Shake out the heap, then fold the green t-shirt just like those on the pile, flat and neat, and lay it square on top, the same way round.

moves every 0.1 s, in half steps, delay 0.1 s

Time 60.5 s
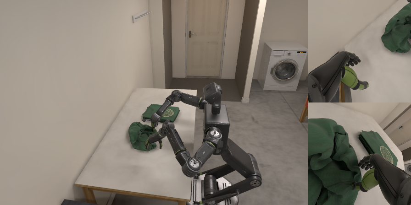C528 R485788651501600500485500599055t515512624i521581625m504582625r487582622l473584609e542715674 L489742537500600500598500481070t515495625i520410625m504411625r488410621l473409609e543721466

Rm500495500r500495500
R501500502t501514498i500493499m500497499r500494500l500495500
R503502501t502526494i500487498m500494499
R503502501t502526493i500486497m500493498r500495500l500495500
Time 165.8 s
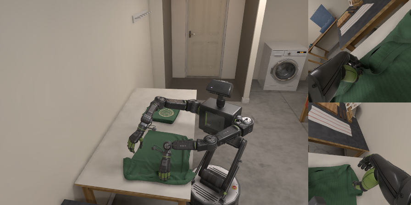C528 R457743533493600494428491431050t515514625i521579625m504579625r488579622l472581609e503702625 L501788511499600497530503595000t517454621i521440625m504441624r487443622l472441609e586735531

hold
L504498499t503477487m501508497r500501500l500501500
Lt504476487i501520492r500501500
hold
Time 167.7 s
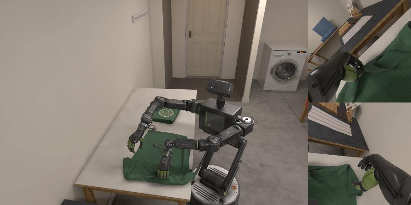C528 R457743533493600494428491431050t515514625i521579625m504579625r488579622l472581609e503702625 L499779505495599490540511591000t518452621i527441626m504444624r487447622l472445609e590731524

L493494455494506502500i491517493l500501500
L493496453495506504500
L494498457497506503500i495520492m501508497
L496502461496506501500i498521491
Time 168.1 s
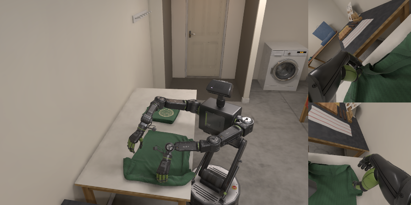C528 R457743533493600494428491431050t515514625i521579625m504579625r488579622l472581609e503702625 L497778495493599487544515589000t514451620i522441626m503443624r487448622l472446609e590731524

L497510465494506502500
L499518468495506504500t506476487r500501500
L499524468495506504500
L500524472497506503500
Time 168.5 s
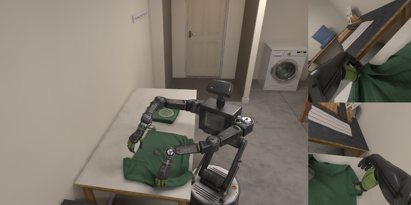C528 R457743533493600494428491431050t515514625i521579625m504579625r488579622l472581609e503702625 L495781487491598484548518586000t514452620i521441626m504442625r487448622l472446609e589732526

L501522480496504501500i499522490m501511495
L501516487
L503508492498502501500l500501500
Lt504477487i491515494
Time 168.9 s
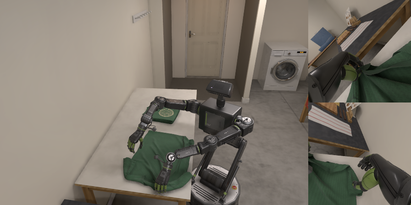C528 R457743533493600494428491431050t515514625i521579625m504579625r488579622l472581609e503702625 L494786482490598482550520584000t516450620i529446624m504441626r487448622l472446609e586735533

hold
Li492515493
Li495518492
Lr500501500
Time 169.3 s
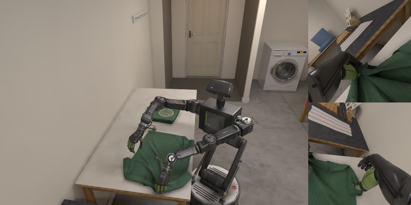C528 R457743533493600494428491431050t515514625i521579625m504579625r488579622l472581609e503702625 L494786481489598482551521584000t513449620i524445625m503441626r487449622l472447609e585735534

Lm501513494
Li491514493
hold
hold
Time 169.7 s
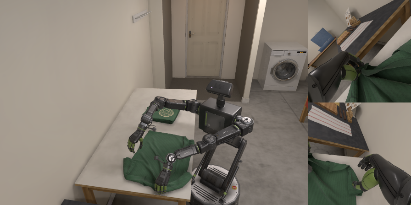C528 R457743533493600494428491431050t515514625i521579625m504579625r488579622l472581609e503702625 L494786481489598482551521584000t514449620i528447625m503441626r487449622l472447609e585735534

Li494516492
Li495517492
hold
hold
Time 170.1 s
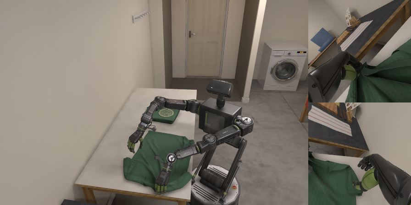C528 R457743533493600494428491431050t515514625i521579625m504579625r488579622l472581609e503702625 L494786481489598482551521584000t511448619i522445625m502439627r487449622l472447609e585735534

hold
hold
hold
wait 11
L508498503e513502478
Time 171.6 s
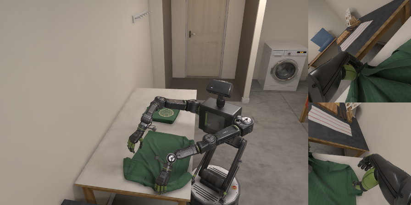C528 R457743533493600494428491431050t515514625i521579625m504579625r488579622l472581609e503702625 L494786481489598482551521584000t512448620i525446625m503439627r487449622l472447609e585735534

L512498504
L519500504
L517498506
L517498506
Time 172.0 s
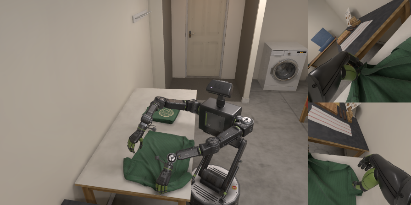C528 R457743533493600494428491431050t515514625i521579625m504579625r488579622l472581609e503702625 L496787482489598482551521584000t512448620i525446625m503439627r487449622l472447609e589735526

L518498508
L516500507
L512498504
Lt505489494i495510495m502509495r500495500l500496500
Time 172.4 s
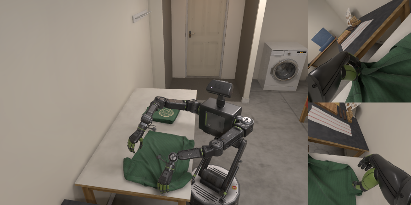C528 R457743533493600494428491431050t515514625i521579625m504579625r488579622l472581609e503702625 L498787483489598482551521584000t512448620i525446625m503439627r487449622l472447609e593735519

Lt504510502i496496499m501499497r500486501l498489501
Lt503526504i497487500m501492498r500483500l499485500
Lt504530506i498485501m501492499l501487500
Lt503525504i498487501r500493499
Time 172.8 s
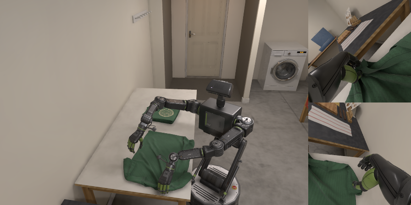C528 R457743533493600494428491431050t515514625i521579625m504579625r488579622l472581609e503702625 L499787483489598482551521584012t514463622i522438625m504435625r487435622l471435610e594735518

Lt501509501i499495500l501495500
Lt500501500i500499500m499500500
Lt499497500i500502500m500501500
hold
Li500501500
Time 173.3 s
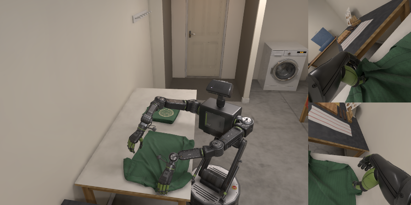C528 R457743533493600494428491431050t515514625i521579625m504579625r488579622l472581609e503702625 L499787483489598482551521584030t515476625i521431625m504431625r487430622l472428610e594735518

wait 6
R503492503 L503488501t500501500i500499500m500499500r500499500l500499500
R504488505 L502476499501502502500t500503500i500497500m500496500r500496500l500497500
R505482509 L504462499501504502500i500497500
R506478510 L506452498500504500500t500504500i500496500m500496500r500496500l500496500
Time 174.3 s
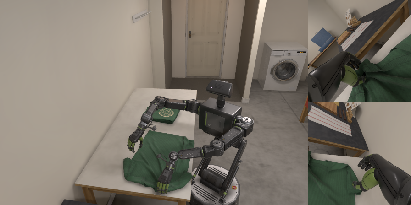C528 R457741534493600494428491431050t515514625i521579625m504579625r488579622l472581609e503702625 L498784483489598482552521583033t515477625i521429625m504429625r487428622l472426610e594734518

R506476510 L504446500502504499500i500497500
R504478511 L503440503502506499500t500503500i500497500m500498500r500498500
R502480512501500497500 L506440504503508497500l500499499
R502482510503500497500 L509440507505508496500t500502500m500498500r500498500l500498499
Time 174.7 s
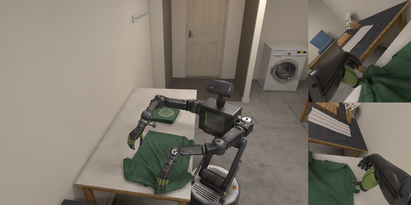C528 R458737536494600494428491431050t515514625i521579625m504579625r488579622l472581609e503700627 L499772483489598484555520581040t515481625i521425626m504425626r487425622l472423610e596729515

R501484508 L513444512507508495500i500499500
R503484507501500497500 L517444517507508495500t501502500i500499500
R502484510501500497500 L519444523505508496500
R502484510504500499500 L522446528505508496500i500499500m500499500r500499500l500499500
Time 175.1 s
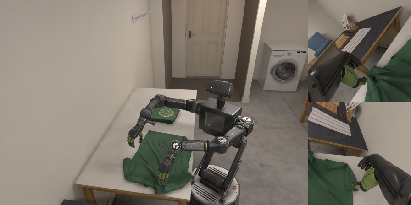C528 R458734538496600495428494431050t515514625i521579625m504579625r488579622l472581609e503699628 L501760486491599489561514578043t515483625i521424626m504424626r487423622l472421609e598723512

R501486508504500499500 L527448530507508495500t500501500i500499500
R502488506501500497500 L528450534507508495500t500501500i500498500m500499500r500498500l500498500
R502490506501500497500 L531450537506508493500i500499500m500499500
R500490506 L534452543506508493500t500502500i500499500m500498500
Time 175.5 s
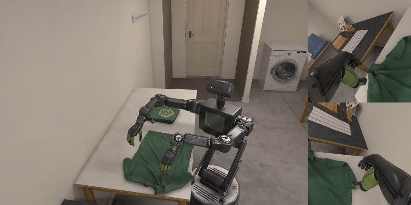C528 R457732540498600497428496431050t515514625i521579625m504579625r488579622l472581609e503698628 L506749494494600493566509575046t515484625i521423626m504423626r487422622l472420609e602718508

R500490504502500499500 L537452546505506496500i500499500m500499500
R501492504504500499500 L540456549507506495500m500499500r500499500l500499500e517474489
R503494501 L539460545507508495500i500499500
R501496502501500497500 L536468542505506496500i500499500
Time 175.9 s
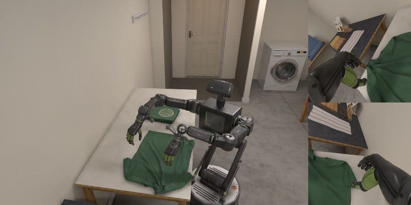C528 R457730541499600499428499431050t515514625i521579625m504579625r488579622l472581609e504698627 L514740504498600498570503571048t515485625i521422625m504421626r487421622l472419609e606712505

L528476534503504497500
L518484525503504497500
L511492511
L505496502
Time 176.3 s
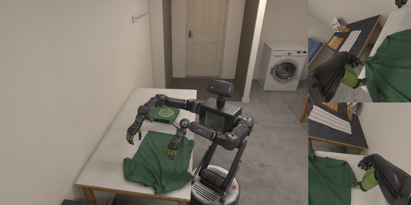C528 R456730541500600499428500431050t515514625i521579625m504579625r488579622l472581609e504698626 L519735510500600500572500569049t515485625i521421625m504421626r487421622l472419609e608710504

hold
hold
R503496501
B501502495
B502504487
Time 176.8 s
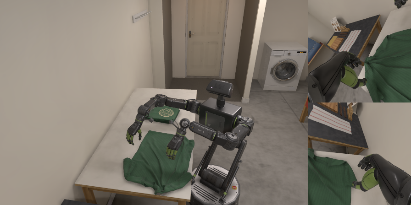C528 R456730541500600499428500431050t515514625i521579625m504579625r488579622l472581609e504698626 L519735510500600500572500569049t515485625i521421625m504421626r487421622l472419609e608710504

B504507477
B506511468
B508514459
B510516451
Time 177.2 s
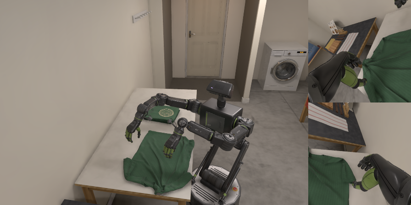C528 R453730549500600499423500436050t515514625i521579625m504579625r488579622l472581609e506698631 L514735514500600500577500564049t515485625i521421625m504421626r487421622l472419609e602710502

B511518444
L503498501 B512520438
B514521432
B515523427
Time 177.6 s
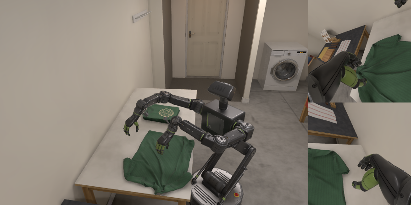C528 R448730569500600500414500449050t515514625i521579625m504579625r488579622l472581609e514698641 L502735525500600500586500551049t515485625i521421625m504421626r487421622l472419609e587710499

B515524424
B516525422
B516526420
B516526419
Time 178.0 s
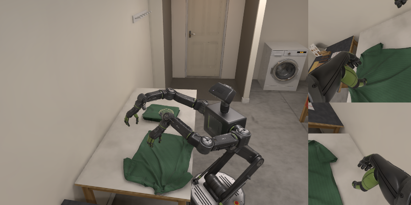C528 R446730599500600499404500470050t515514625i521579625m504579625r488579622l472581609e527698654 L489735543500600500596500530049t515485625i521421625m504421626r487421622l472419609e566710498

B516525421
B516524423
B515523426
B514522430
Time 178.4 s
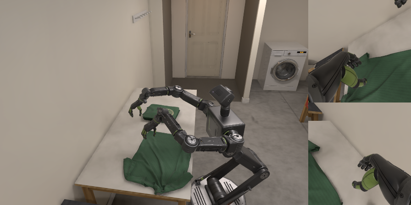C528 R452730629500600500400500494050t515514625i521579625m504579625r488579622l472581609e544698663 L480735565500600500600500505049t515485625i521421625m504421626r487421622l472419609e543710503

R504496499502500499500 B513521435
R503496497 B512519441
B510517449
B508514457
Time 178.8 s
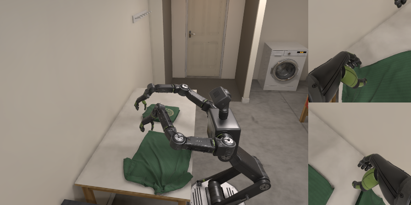C528 R462730653500600500401500515050t515514625i521579625m504579625r488579622l472581609e559698667 L477735585500600500599500485049t515485625i521421625m504421626r487421622l472419609e526710511

B506511465
B505508474
B503506483
B502503492
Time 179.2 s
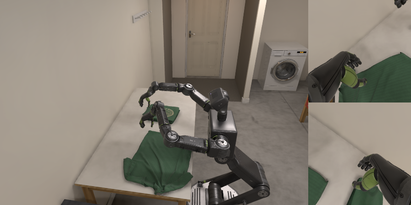C528 R470730665500600500403500526050t515514625i521579625m504579625r488579622l472581609e567698669 L477735595500600500597500474049t515485625i521421625m504421626r487421622l472419609e518710517

hold
hold
hold
R504500494 L497500486
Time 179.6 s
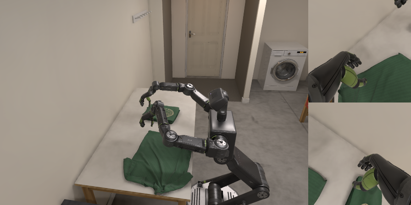C528 R471730666500600500404500527050t515514625i521579625m504579625r488579622l472581609e568698669 L477735597500600500596500473049t515485625i521421625m504421626r487421622l472419609e516710517

R506502489 L492502473
R509506484 L485504456500502500500
R510508481500498500500t500501500 L480508448
R511512479 L476510437500502500500
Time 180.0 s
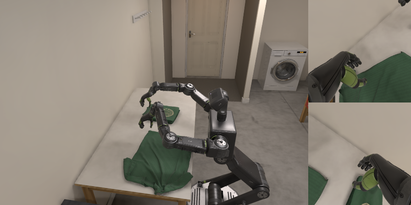C528 R472731665500600500404500527050t515514625i521579625m504579625r488579622l472581609e569698669 L475736592500600500596500472049t515485625i521421625m504421626r487421622l472419609e516711513

R512514476500498500500 L473510429
R514516475 L471512425500502500500
R513516473500498500500i500499500 L471512425500504500500e502512439
R513514473 L471510425
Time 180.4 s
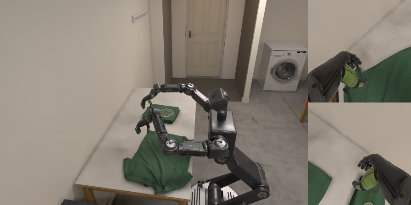C528 R474735660500600500403500525049t515515625i521579625m504579625r488579622l472581609e571699671 L468739577500600500596500471049t515485625i521421625m504421626r487421622l472419609e515715500

R514514475500498500500 L471510425500502500500
R514514475 L472512427
R514516475500498500500t500502500r500499500l500499500 L469512426500502500500
R512516476t500501500m500499500 L470512428500504500500
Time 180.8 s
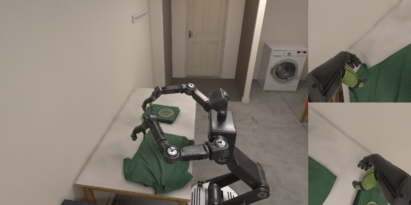C528 R476739655500600500403500524049t515515625i521578625m504579625r488579622l472581609e572699673 L461742561500600500595500469049t515485625i521421625m504421626r487421622l472419609e516718487

R512516476500498500500 L471512425
R514516475500498500500 L471510425500502500500e515508456
R514514475500498500500 L472512427e515506460
R514514475500498500500 L470510428500502500500
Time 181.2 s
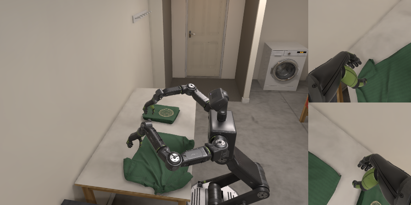C528 R479743649500600500403500522047t515516625i521578625m504578625r488579622l472581609e573700674 L454745545500600500594500467049t515485625i521421625m504421626r487421622l472419609e519721477

R513514478500498500500 L470512428500504500500
R513516478500498500500 L471512425
R512516476t500501500 L473510429501502502500
R513514478500498500500i500499500m500499500 L476510437
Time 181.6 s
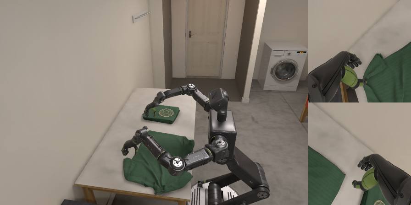C528 R481747644500600500402500521047t515516625i521578625m504578625r488579622l472581609e573701674 L447748529500600500594500465049t515485625i521421625m504421626r487421622l472418609e522723469

R512510482 L478508444500502500500
R510508487 L484504459
R507506491 L489502472
L497500486
